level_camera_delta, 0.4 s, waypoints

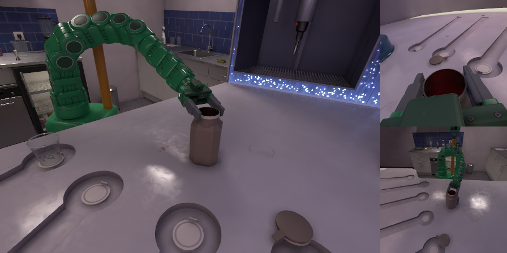R 67 248 525, 44 21 -87, -89 0 -45, 68. Camera 1370, 2 49 87, 100 -4 0

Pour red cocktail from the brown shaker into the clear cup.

R500499500500500500490
